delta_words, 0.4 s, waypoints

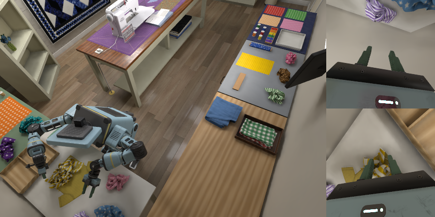R -1093 1472 400, -23 91 -34, -52 18 84, 40. L -623 1323 226, -35 51 -79, 91 -1 -40, 50. Base. Camera 1576, -6 82 56, 100 8 0

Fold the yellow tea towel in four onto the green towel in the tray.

R left 14 down 33 near 20 tipaway 2 cw 8 tipright 4 L right 0
